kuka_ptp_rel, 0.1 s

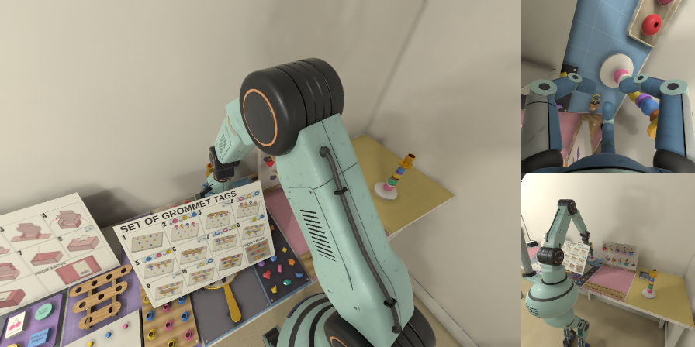R joints -11 32 107 12 21 6, 532 128 938, 25 14 -96, 96 -12 24, 34, tips 0 -25 133, 22 12 133, -21 12 132. Torso joints 310. Base. Head -25 47. Camera 42 176 1562, 62 -29 -73, -42 -91 0

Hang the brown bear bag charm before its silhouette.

PTP_REL {A1 1.31, A2 1.46, A3 -1.22, A4 -1.82, A5 1.21, A6 -6.00}
GRIP(33.9)
